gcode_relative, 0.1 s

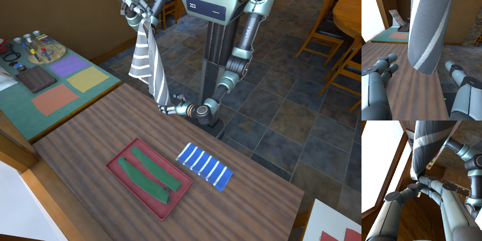R 472 -57 1431, 20 92 -35, -90 3 -44, 0, tips 0 -4 143, 12 3 145, -12 5 146. L 492 44 1034, -3 -96 -27, -100 3 0, 99, tips 0 59 145, 12 -58 147, -12 -58 147. Base. Camera 981 510 1724, -49 -38 -78, -61 79 0

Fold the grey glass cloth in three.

T1 G91 G1 X0.1 Y-0.3 Z0.1
T2 G91 G1 X-0.3 Y-9.2 Z-2.1 A0.0 B0.0 C0.0 S99.7
